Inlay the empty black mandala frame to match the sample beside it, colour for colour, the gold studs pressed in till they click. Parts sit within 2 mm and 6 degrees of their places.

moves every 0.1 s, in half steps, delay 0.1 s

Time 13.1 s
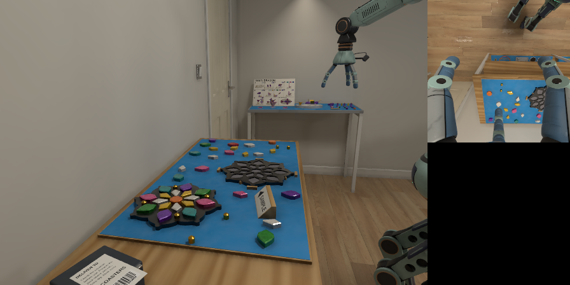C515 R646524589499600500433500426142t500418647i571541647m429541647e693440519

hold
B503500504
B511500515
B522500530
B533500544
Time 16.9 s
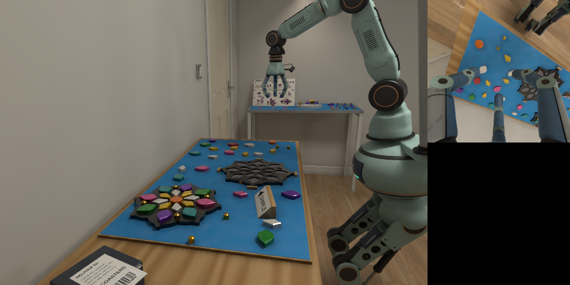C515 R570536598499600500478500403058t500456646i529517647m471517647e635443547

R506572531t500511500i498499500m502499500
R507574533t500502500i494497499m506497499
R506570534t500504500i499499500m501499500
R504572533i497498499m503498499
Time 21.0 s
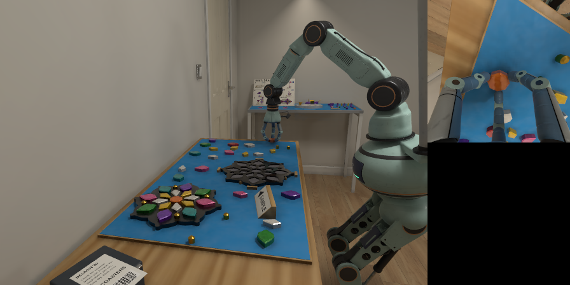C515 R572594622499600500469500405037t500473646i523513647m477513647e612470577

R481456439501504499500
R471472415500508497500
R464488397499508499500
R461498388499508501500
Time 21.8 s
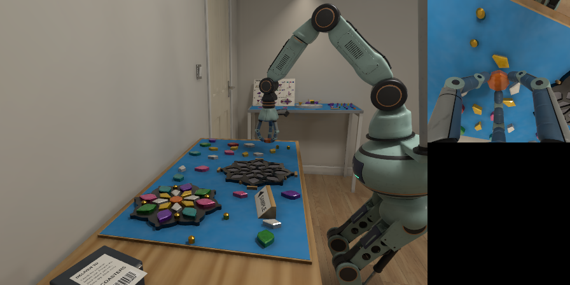C515 R559585578500600501458501409037t500473646i523513647m477513647e610458552

R461500388497508500500
R463500387500508500500
R463500387500510500500
R463500387497510500500
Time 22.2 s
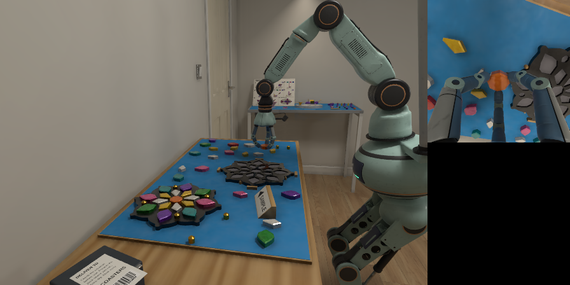C515 R552585556500600501452501412037t500473646i523513647m477513647e608458544

R463500387497508500500
R463502390499508501500
R461506388499508501500
R469512404499508501500
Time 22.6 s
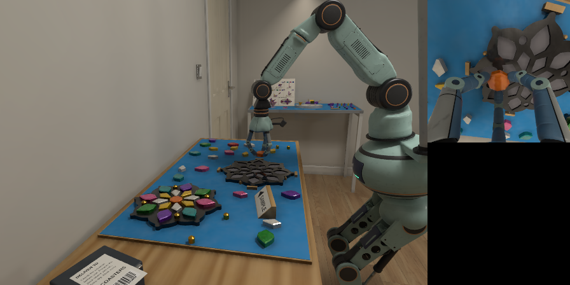C515 R544586531500600501446501416037t500473646i523513647m477513647e604460534

R477520424499506501500
R483520449499504501500
R491514477
R497508494
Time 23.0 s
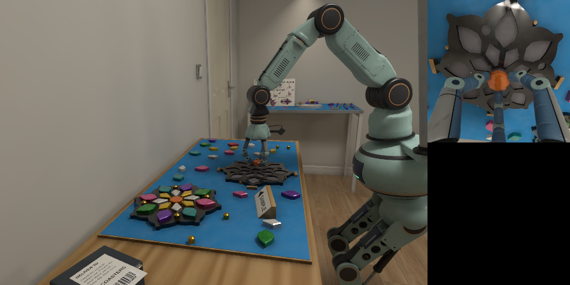C515 R539589516500600501443500418037t500473646i523513647m477513647e599464526

R500504500
hold
hold
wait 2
R497506500
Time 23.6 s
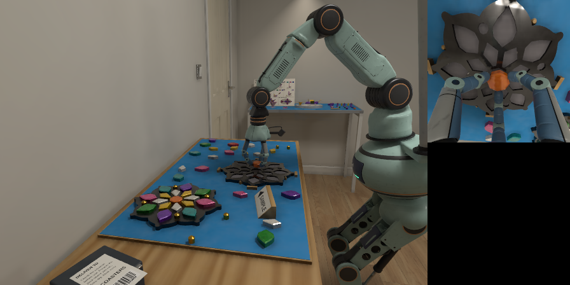C515 R539590516500600500443500418037t500473646i523513647m477513647e599465526

R496512501500502500500
R493516504
R493518504500502500500
R494514503
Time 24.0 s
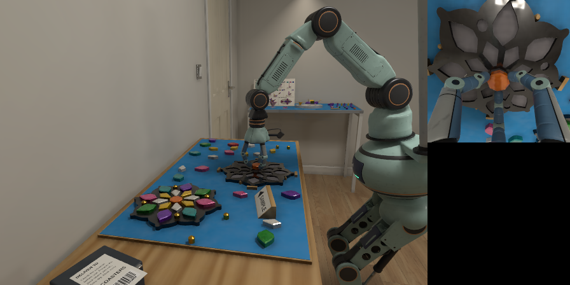C515 R538593516500600500442500418037t500473646i523513647m477513647e597467526

R497510500
hold
hold
hold
hold
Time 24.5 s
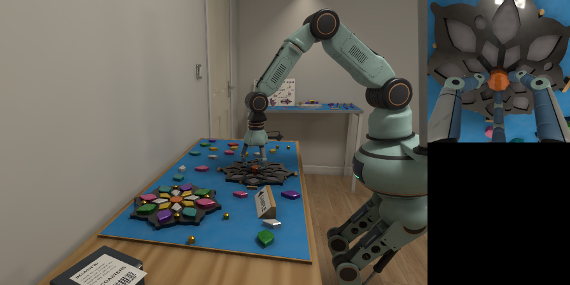C515 R537595516500600500442500419037t500473646i523513647m477513647e595468526

hold
R500502500
R500504503
R500506503
R500508500
hold
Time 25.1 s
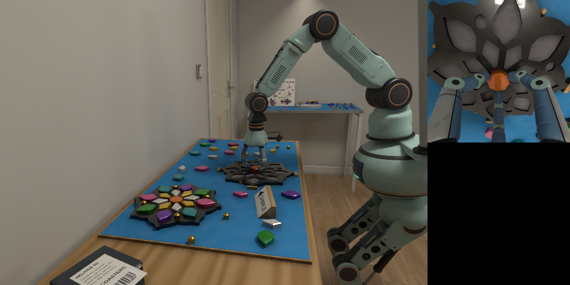C515 R537596517500600500442500419037t500473646i523513647m477513647e595469526

Ri497497498m502500499
hold
hold
hold
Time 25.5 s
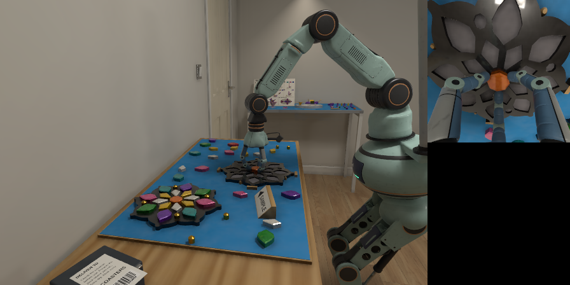C515 R537596516500600500442500419037t500473646i523513646m477513646e595469526

R500502500t500501500i499499500m501499500
Rt500501500i500500501m500499500
Rt500498500i502501500m498501500
hold
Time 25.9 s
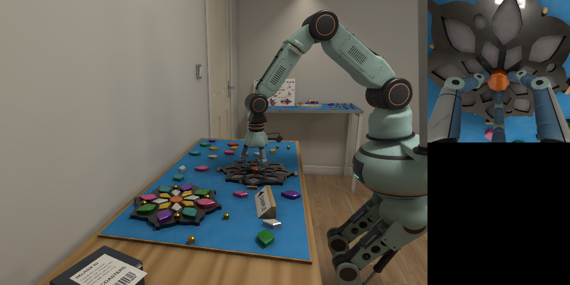C515 R537596516500600500442500419037t500473647i523513647m477513646e595469526

R500494500
R500484500
R499470510m499501500
R496462521500498500500i501501500
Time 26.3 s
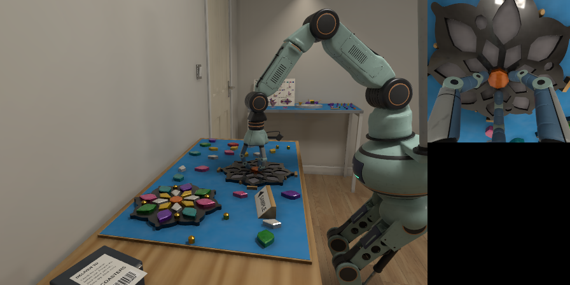C515 R537594517500600500442500419041t500471647i525514646m476514646e596468526

R489468548500494500500
R483482574499492499500
R478492596499490499500
R475498610500488500500
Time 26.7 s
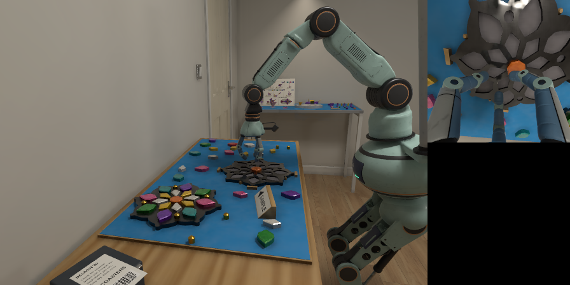C515 R535588529500600499446499416042t500471647i526515646m475515646e598466531

R475502616501486501500
R476502615501488501500
R475500616501488499500
R475500616501486499500
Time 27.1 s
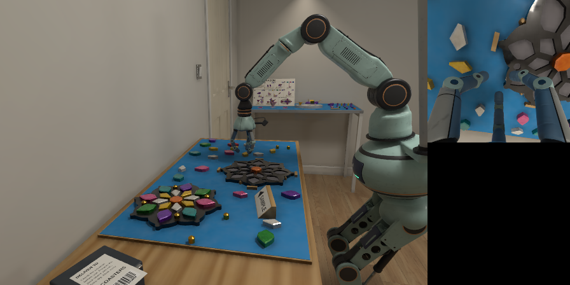C515 R529588555500600499454499411042t500471647i526515646m475515646e595470542

R474502615501486501500
R474502617501488501500
R476504615500488500500
R478508608500488500500
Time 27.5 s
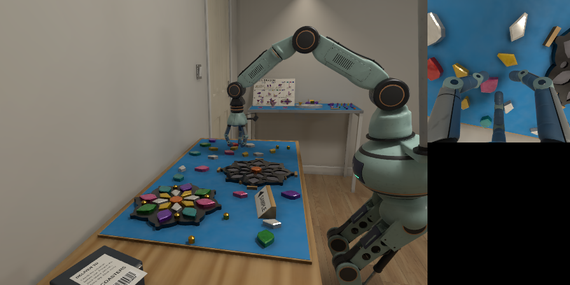C515 R523588580500600499463500407042t500471647i526515646m475515646e592478554

R482514586501490501500
R486520562501494501500
R492518537501496501500
R496512516
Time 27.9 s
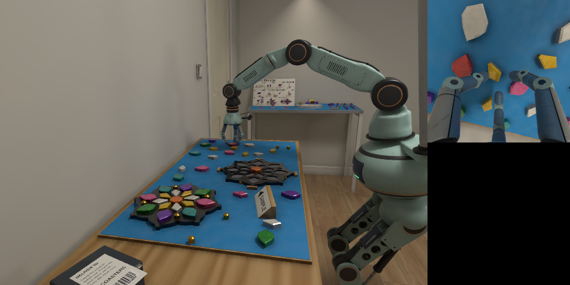C515 R519591597501600499470499405042t500471647i526515646m475515646e589489564

hold
hold
R500500500
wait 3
R500506500t500502500i498499500m501499500
R501512501t500502499i497499499m502498499
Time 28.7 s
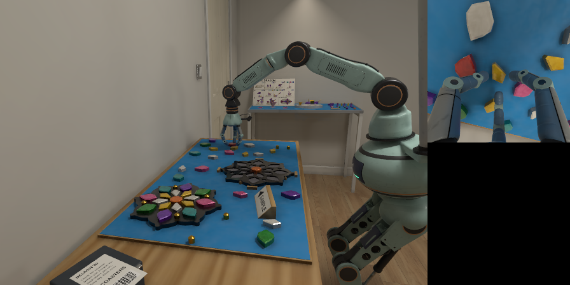C515 R519592599500600500470500405042t500471647i526515646m475515646e588491565

R501518501t500501500i499499500m501499500
R501522501t500502500i498499500m502499500
R501520501t500501500i499499500m501500500
R500514500t500502500i498499500m502499500
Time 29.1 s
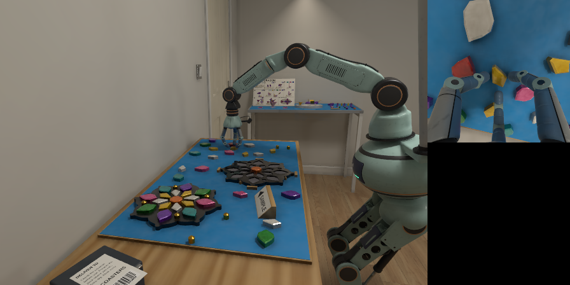C515 R519596599500600500470500405039t500473646i524514646m476514646e588493566

hold
R500502500t500502500i498499500m502499500
Rt500499500i500500501m500500501
hold
hold
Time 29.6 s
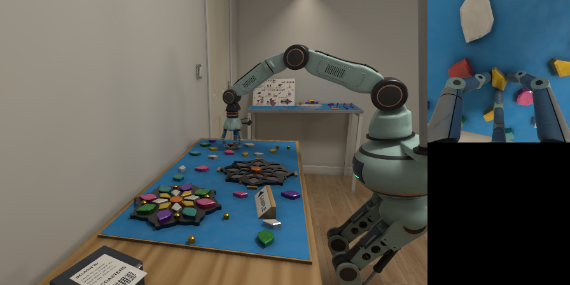C515 R519598599500600500470500405035t500475646i522513647m478513646e587494566

Rt500504500i495497500m504497500
Rm505497500
Ri495497500m505497500
Rt500504501i495497500m505497500
Rt500502499i496498498m504498498
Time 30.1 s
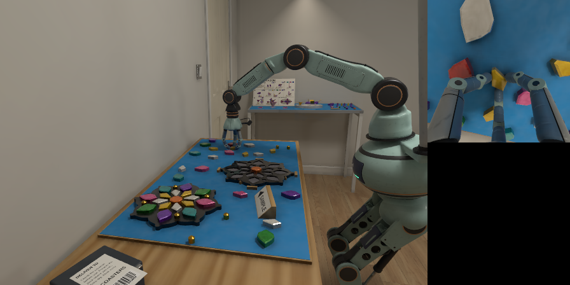C515 R519598599500600500470500405027t500478647i519511648m481511648e587494566

hold
R500498500
R500490500
R500474494500504500500m503499499
R501456484500508500500
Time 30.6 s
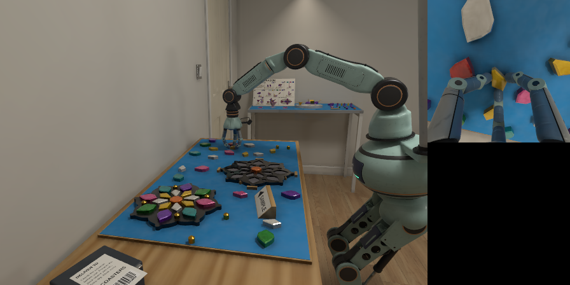C515 R519596599500600500470500405027t500478646i519511647m481510647e588493566

R504454465501516499500
R505466435501530499500
R508480407500544500500
R511492387500552500500
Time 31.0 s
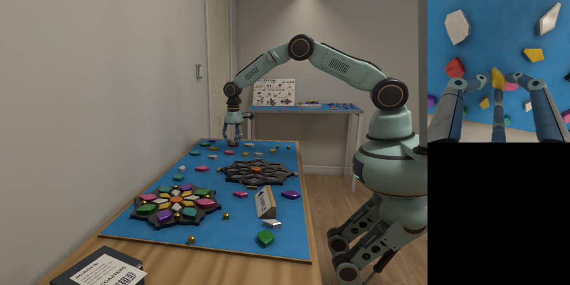C515 R520588588500600500453500412027t500478646i519511647m481510647e590485560

R512498377500556500500
R512498374500560500500
R512498374499560499500
R512500377499558499500
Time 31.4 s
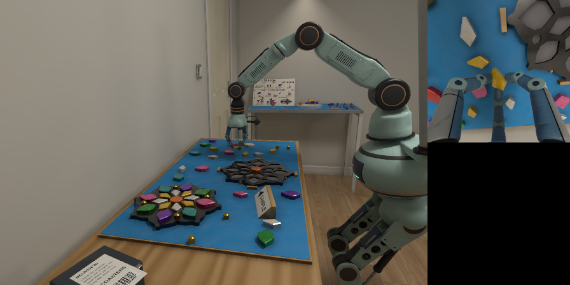C515 R523587561500600501420500440027t500478646i519511647m481510647e592475548

R511500378500556500500
R509500383500556500500
R510504397499550499500
R508510418499540499500
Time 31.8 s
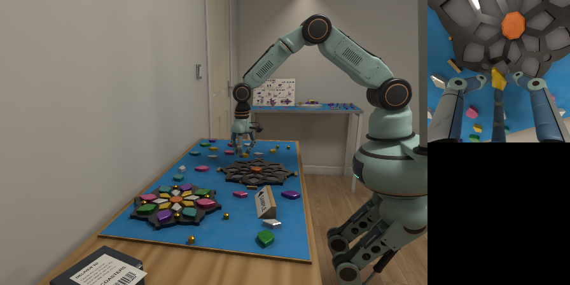C515 R526588534500600501402500479027t500478646i519511647m481510647e593471535

R504518448499526501500
R503528472499514501500
R501528493
R500520500
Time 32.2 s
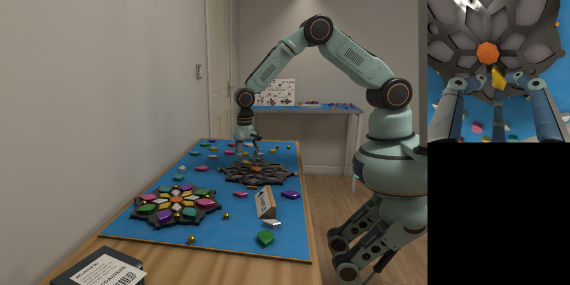C515 R527592524500600500400500495027t500478646i519511647m481510647e592472529

R500510500
hold
hold
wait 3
R500502503
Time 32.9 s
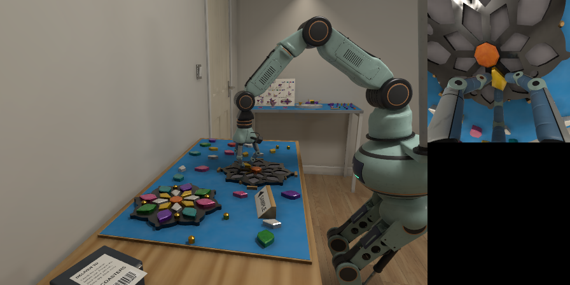C515 R527594524500600500400500495027t500478646i519511647m481510647e591474529

R499502504500498500500
R500504503
R500504500
R500508500
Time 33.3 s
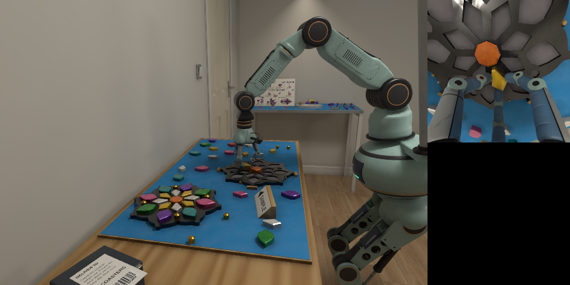C515 R527595525500600500400500494027t500478646i519511647m481510647e591474529

R500508500
R500506500
hold
hold
hold
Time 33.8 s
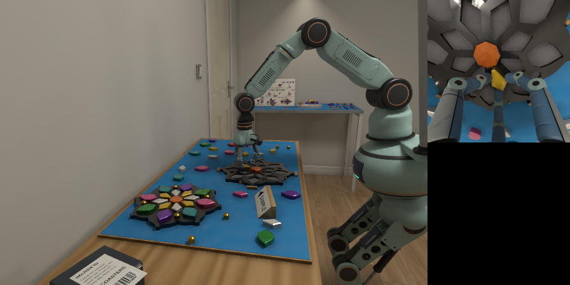C515 R527596525500600500400500494027t500478646i519510647m481510647e590475529

hold
R500502500t500501500i499499500m502500500
Rt500501500i499500500m501500500
Rt500498500i502501500m498501500
hold
R500496500
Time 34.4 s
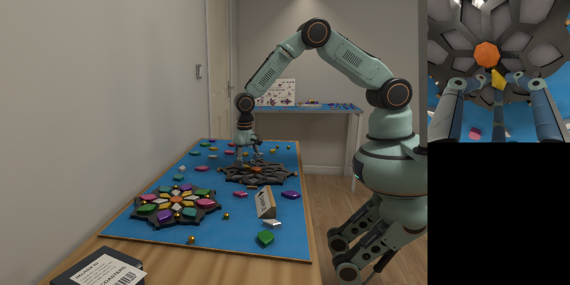C515 R527596525500600500400500494029t500477646i519511647m481511647e590475529

R500488503
R503472508t500501500i502501500m498501500
R507464518500498500500t500501500i501501500m499501500
R516470541t500500501
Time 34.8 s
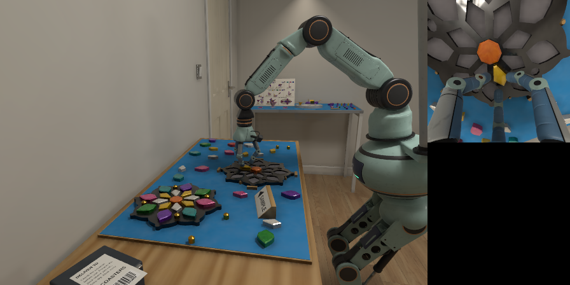C515 R527592526500600500400500494032t500476646i521512647m479512647e592473530

R523484565500496500500t500499500
R529494585499494499500t500499500
R534498596499494499500
R537500599501494499500
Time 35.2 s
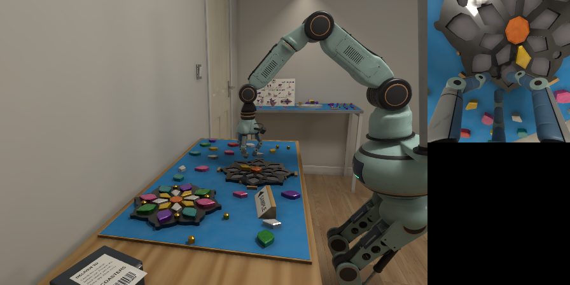C515 R534589544500600499400500490033t500475646i521512647m479512647e597467539

R537500599501494499500
R537502599500494500500
R534504593500494500500
R529510576
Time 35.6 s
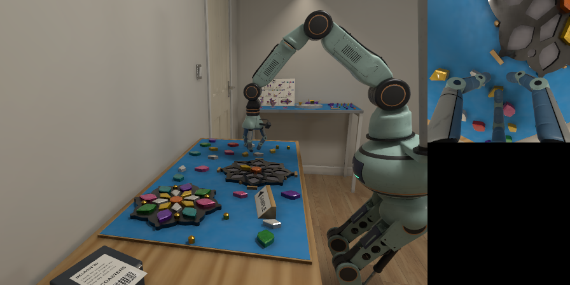C515 R541589563500600499401500486033t500475646i521512647m479512647e600466546

R520516554501498499500
R511516531
R504510513
hold
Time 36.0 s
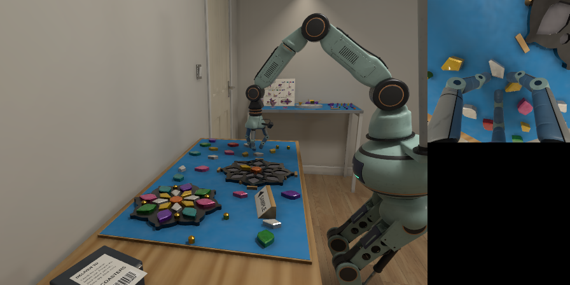C515 R544592574500600499401500484033t500475646i521512647m479512647e600467553

hold
hold
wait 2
R500506500500498500500t500497500i503502500m497502500
R500514500501496501500
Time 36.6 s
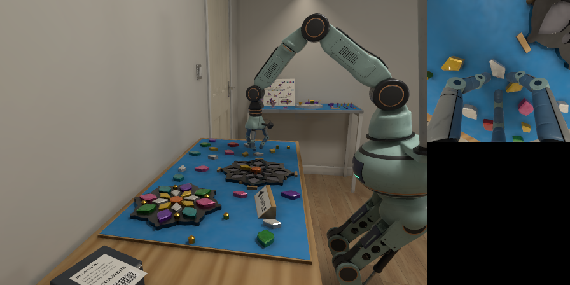C515 R544592574500600500401500484033t500475646i521512647m479512647e600467553

R500520500
R500522500500498500500
R500520500
R500516500
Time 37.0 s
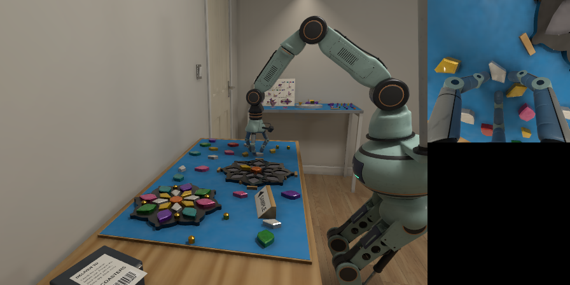C515 R544597574500600500402500482039t500472646i524514647m476514647e599469553

hold
R500502500
hold
hold
hold
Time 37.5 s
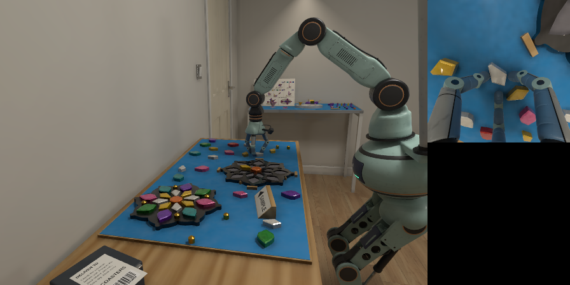C515 R544598574500600500402500482040t500472646i524514647m476514647e597471554

Rt500505500i496497500m505498500
hold
Ri496498500m505497500
Rt500505500i495498500m504497500
Rt500501499i498499499m502499499
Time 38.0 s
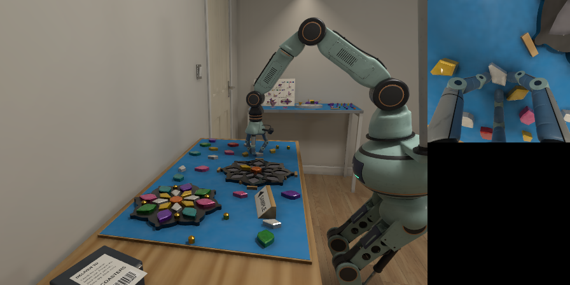C515 R544598574500600500402500482030t500477647i521512647m481511647e598471554

Ri498498499
R500496500m500500499
R500488500i499498499
R499474496500502500500i500498499
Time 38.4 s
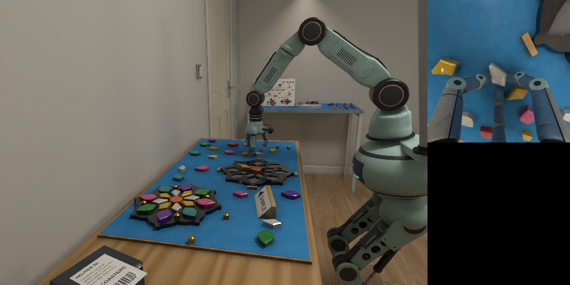C515 R544598574500600500402500482029t500476646i520512647m482511646e598470554

R499460487500508500500
R494456466500524500500
R487468442500544500500
R481484419500562500500
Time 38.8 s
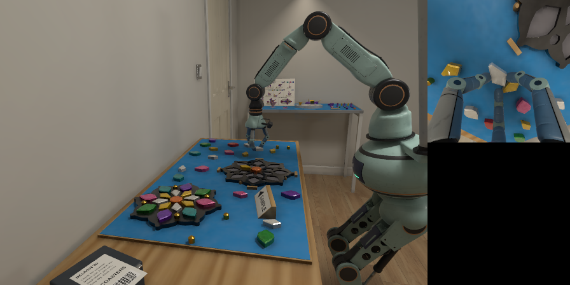C515 R543589566500600500400500501030t500476646i521512646m482511646e601465549

R480494401500576500500
R478498394500580500500
R477500393500582500500
R481504408500572500500
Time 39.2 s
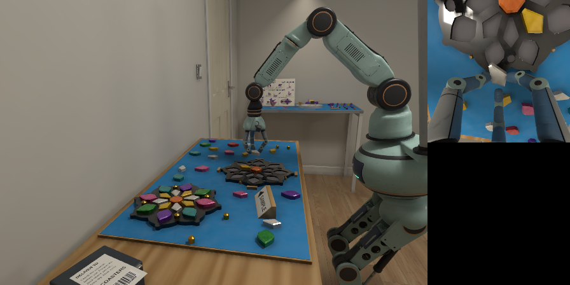C515 R539588547500600501413500550030t500476646i521512646m482511646e600464541

R486508429500556500500
R491516452499536501500
R496526476499518501500
R499526493
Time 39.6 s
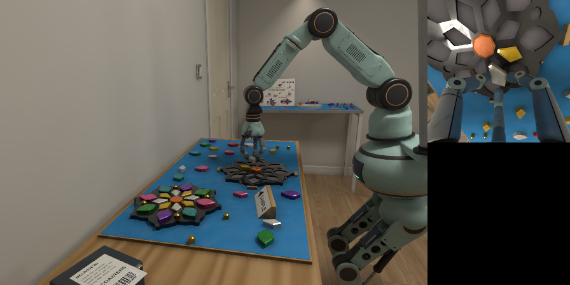C515 R536591533500600501437499578030t500476646i521512646m482511646e598466534

R500518500
R500508500
R500504500
hold
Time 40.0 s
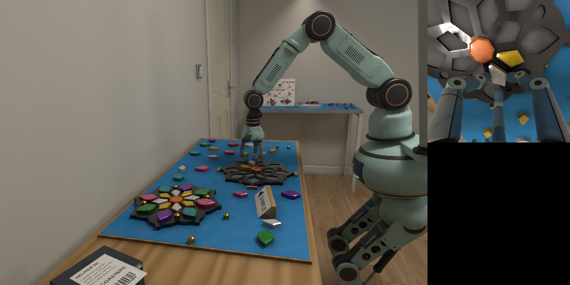C515 R536594532500600500438500578030t500476646i521512646m482511646e596468533

hold
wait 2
R501500499500502500500
R503502500
hold
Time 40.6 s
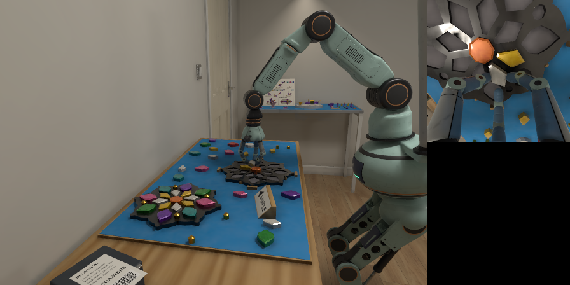C515 R536594532500600500438500579030t500476646i521512646m482511646e595468533

R500504500
R500508500
R500510500
hold
